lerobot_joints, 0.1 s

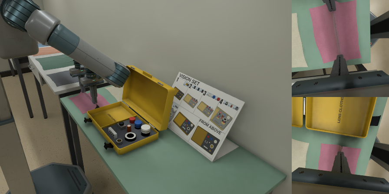R joints 49 26 -94 115 -133 88 3, 387 -60 45, 0 0 -100, -100 2 0, 2. L joints 47 35 -91 119 46 -86 -5, 388 127 45, 0 0 -100, -100 1 0, 2. Torso joints 912. Base. Camera -88 -1262 743, 52 72 -47, 81 -58 1
{"right_j1.pos": 48.9, "right_j2.pos": 25.6, "right_j3.pos": -93.5, "right_j4.pos": 115.4, "right_j5.pos": -133.0, "right_j6.pos": 87.5, "right_j7.pos": 2.9, "right_grip.pos": 2, "left_j1.pos": 46.6, "left_j2.pos": 35.1, "left_j3.pos": -90.5, "left_j4.pos": 119.3, "left_j5.pos": 46.2, "left_j6.pos": -85.5, "left_j7.pos": -4.7, "left_grip.pos": 2, "t1.pos": 911.6, "forward.pos": 0.0, "left.pos": 0.0, "turn_left.pos": 0.0}

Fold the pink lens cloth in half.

{"right_j1.pos": 50.2, "right_j2.pos": 25.7, "right_j3.pos": -92.5, "right_j4.pos": 119.4, "right_j5.pos": -131.0, "right_j6.pos": 90.9, "right_j7.pos": 5.2, "right_grip.pos": 0, "left_j1.pos": 48.0, "left_j2.pos": 35.6, "left_j3.pos": -89.6, "left_j4.pos": 123.4, "left_j5.pos": 48.1, "left_j6.pos": -88.8, "left_j7.pos": -2.7, "left_grip.pos": 0, "t1.pos": 911.6, "forward.pos": 0.0, "left.pos": 0.2, "turn_left.pos": 0.0}
